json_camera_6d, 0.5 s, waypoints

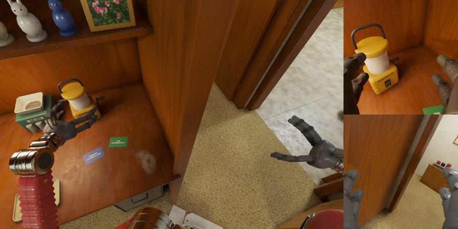R 405 82 603, -81 -45 38, 53 -84 15, 126, tips 18 -74 147, 18 74 147, -18 74 147, -18 -74 147. L -362 -11 650, 6 -58 81, 99 14 3, 111, tips 18 64 147, 18 -63 149, -18 -63 149, -18 62 148. Camera 756, 3 -58 -81
{"right": {"position": [0.405, 0.082, 0.603], "rotation": [-0.249, -0.321, -0.914, 0.530, -0.835, 0.149], "gripper": 0.126, "thumb": [0.018, -0.074, 0.147], "index": [0.018, 0.074, 0.147], "middle": [-0.018, 0.074, 0.147], "ring": [-0.018, -0.074, 0.147]}, "left": {"position": [-0.362, -0.011, 0.650], "rotation": [0.131, -0.799, -0.587, 0.989, 0.143, 0.027], "gripper": 0.111, "thumb": [0.018, 0.064, 0.147], "index": [0.018, -0.063, 0.149], "middle": [-0.018, -0.063, 0.149], "ring": [-0.018, 0.062, 0.148]}}

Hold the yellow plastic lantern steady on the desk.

{"right": {"position": [0.406, 0.082, 0.603], "rotation": [-0.249, -0.321, -0.914, 0.530, -0.835, 0.149], "gripper": 0.126, "thumb": [0.018, -0.074, 0.147], "index": [0.018, 0.074, 0.147], "middle": [-0.018, 0.074, 0.147], "ring": [-0.018, -0.074, 0.147]}, "left": {"position": [-0.422, -0.012, 0.708], "rotation": [-0.150, -0.829, -0.539, 0.969, -0.230, 0.084], "gripper": 0.114, "thumb": [0.018, 0.064, 0.147], "index": [0.018, -0.064, 0.147], "middle": [-0.018, -0.064, 0.147], "ring": [-0.018, 0.065, 0.147]}}
